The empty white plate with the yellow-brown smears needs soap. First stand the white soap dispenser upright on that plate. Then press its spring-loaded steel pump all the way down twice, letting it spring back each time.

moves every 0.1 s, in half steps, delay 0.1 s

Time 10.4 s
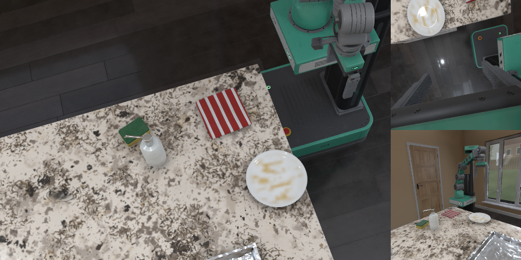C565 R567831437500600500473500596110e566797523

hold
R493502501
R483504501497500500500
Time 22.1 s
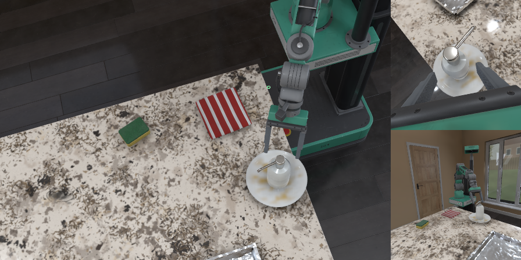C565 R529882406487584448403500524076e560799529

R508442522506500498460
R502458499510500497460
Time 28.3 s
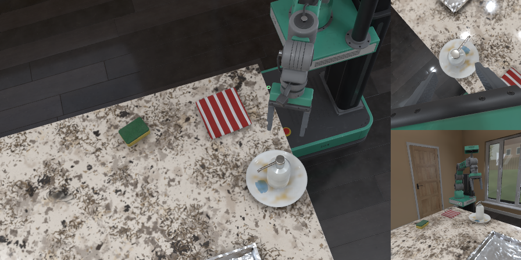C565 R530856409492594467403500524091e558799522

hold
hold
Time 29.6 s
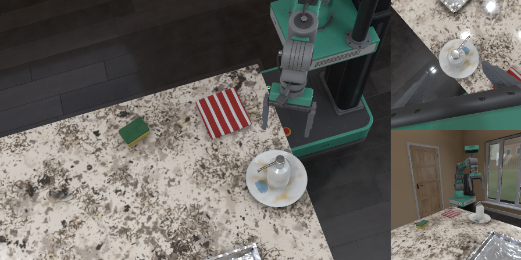C565 R530856409492594466403500524110e558799522

hold
hold
hold
hold
hold
hold
hold
hold
hold
hold
hold
hold
hold
hold
hold
hold
hold
hold
hold
hold
hold
hold
hold
hold
hold
R500500500
done
